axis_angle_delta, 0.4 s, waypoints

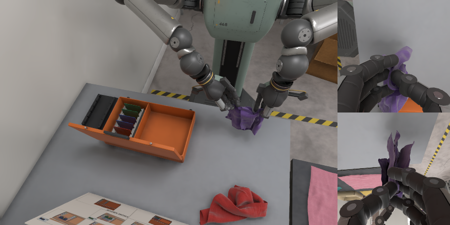R 525 45 193, 1 63 -77, -100 1 0, 0, tips 0 -4 143, 23 1 144, 0 12 148, -23 0 144. L 523 155 191, 0 -8 -100, 100 0 0, 0, tips 0 5 142, 23 -3 144, 0 -12 147, -23 -4 144. Base. Camera 1040 26 896, -51 -23 -83, -29 95 -9

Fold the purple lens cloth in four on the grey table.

right position: -2.4 0.2 -1.5; rotation: -1.00 0.00 0.01 5.0; thumb: 0.0 0.9 -0.4; index: 0.0 0.0 0.0; middle: 0.0 -1.2 -0.4; ring: 0.0 0.1 0.0
left position: -2.5 0.0 -1.5; rotation: 0.79 0.62 -0.02 0.5; thumb: 0.0 -0.6 -0.3; index: 0.0 -0.1 0.0; middle: 0.0 0.8 -0.3; ring: 0.0 0.0 0.0
base: 0.0 0.0 0.0
